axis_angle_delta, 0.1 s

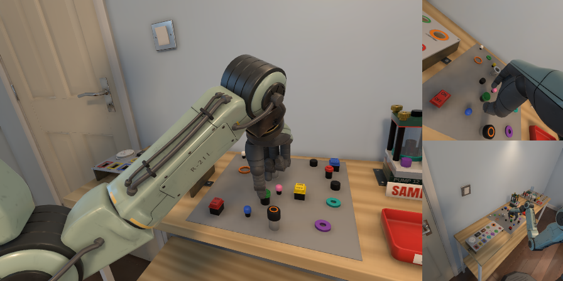R 593 -66 57, 0 0 -100, 91 42 0, 29, tips 19 23 148, 19 89 150, 8 53 89, -13 49 79. Camera 244 -344 333, 57 74 -35, 76 -64 -12

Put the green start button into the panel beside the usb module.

position: 0.0 0.1 -0.6; gripper: 2.5; thumb: 0.0 0.4 0.0; index: 0.0 -0.3 0.0; middle: 0.0 0.0 -0.1; ring: 0.0 0.0 0.0
